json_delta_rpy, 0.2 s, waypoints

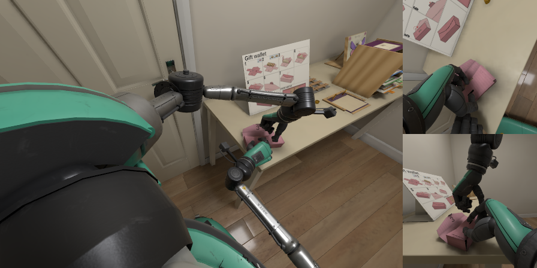R 488 159 53, 74 41 -53, 66 -55 50, 6, tips 16 32 124, 16 62 126, 6 44 75, -9 40 66, -22 39 60. L 543 128 55, -29 -5 -95, -75 -61 26, 14, tips 17 -26 106, 17 -67 107, 6 -43 74, -10 -40 66, -21 -39 60. Base. Head 45 45. Camera 101 57 515, 43 50 -75, 70 -71 -7

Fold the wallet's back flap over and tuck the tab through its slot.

{"right": {"position": {"x": 0.9, "y": -0.5, "z": -4.4}, "rotation": {"roll": -0.5, "pitch": 0.2, "yaw": -0.1}, "grip": 0.17, "thumb": {"thumb_x": -6.2, "thumb_y": -9.0, "thumb_z": 1.4}, "index": {"index_x": -0.1, "index_y": 0.4, "index_z": 0.1}, "middle": {"middle_x": -0.1, "middle_y": 0.1, "middle_z": 0.1}, "ring": {"ring_x": 0.0, "ring_y": 0.0, "ring_z": 0.1}, "little": {"little_x": 0.1, "little_y": -0.1, "little_z": 0.0}}, "left": {"position": {"x": 6.6, "y": 19.8, "z": 10.4}, "rotation": {"roll": -1.3, "pitch": 2.0, "yaw": 0.5}, "thumb": {"thumb_x": -0.1, "thumb_y": -0.3, "thumb_z": 0.0}, "index": {"index_x": -0.8, "index_y": 0.0, "index_z": -0.1}, "middle": {"middle_x": 0.0, "middle_y": 0.0, "middle_z": 0.1}, "ring": {"ring_x": 0.0, "ring_y": 0.0, "ring_z": 0.1}, "little": {"little_x": 0.2, "little_y": 0.0, "little_z": 0.1}}, "base": {"forward": 0.0, "left": 0.1, "turn_left": 0.0}, "head": {"pan": -0.1, "tilt": 0.0}}
